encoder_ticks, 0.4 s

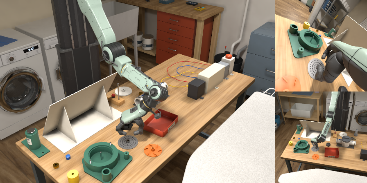R joints -10 33 49 -33 -106 124, 606 -29 914, -4 -5 -100, -45 -89 6, 18, tips 22 30 129, 23 82 130, 8 52 90, -13 48 80. Torso joints 832. Base. Camera 1536 -528 1819, -73 43 -53, 51 86 -1
1934,2418,2601,1677,844,3462,18,22,30,129,23,82,130,8,52,90,-13,48,80,832,0,0,2048

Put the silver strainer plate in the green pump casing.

1935,2395,2569,1700,886,3520,18,22,30,129,23,82,130,8,52,90,-13,48,80,832,0,0,2048
